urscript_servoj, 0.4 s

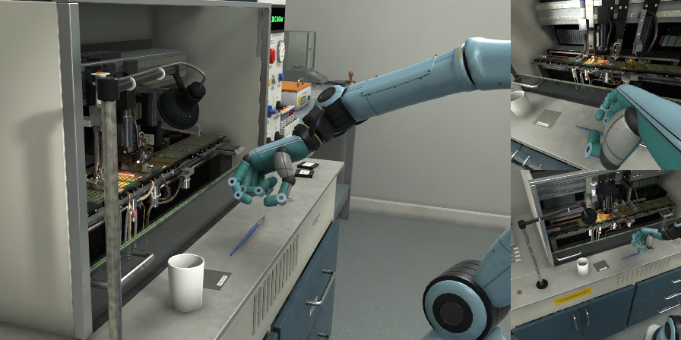R joints -21 -36 35 113 54 54 -40, 524 301 975, -40 39 -83, 70 71 -1, 11, tips 21 35 128, 21 76 130, 7 52 89, -12 48 78, -25 46 71. Camera -457 826 1353, 85 -45 -26, -46 -89 3
servoj([-0.3739, -0.6235, 0.6088, 1.9769, 0.9361, 0.9399, -0.7033])
rq_move(231)
set_thumb([0.021, 0.035, 0.128])
set_index([0.021, 0.076, 0.130])
set_middle([0.007, 0.052, 0.089])
set_ring([-0.012, 0.048, 0.078])
set_little([-0.025, 0.046, 0.071])

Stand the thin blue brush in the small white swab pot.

servoj([-0.2666, -0.5242, 0.7012, 1.9148, 1.0014, 0.9270, -0.9188])
rq_move(230)
set_thumb([0.021, 0.036, 0.128])
set_ring([-0.012, 0.048, 0.079])
